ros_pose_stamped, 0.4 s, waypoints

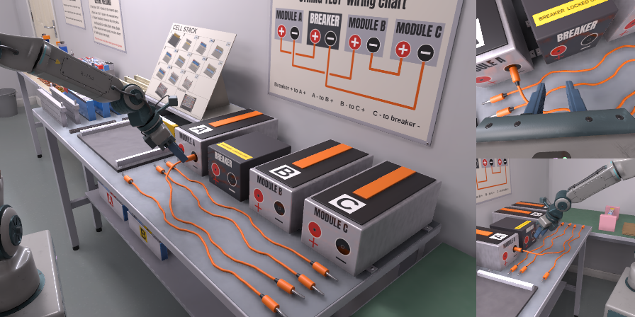R 548 134 972, 58 -5 -82, -10 -99 -1, 34. Camera 210 -850 1451, 42 80 -43, 88 -47 0
pose: {position: {x: 0.5482, y: 0.1340, z: 0.9723}, orientation: {x: 0.952, y: -0.050, z: 0.303, w: 0.011}}
gripper: {position: 0.0336}

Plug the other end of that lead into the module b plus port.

pose: {position: {x: 0.5526, y: -0.0158, z: 0.9743}, orientation: {x: 0.926, y: -0.228, z: 0.291, w: 0.073}}
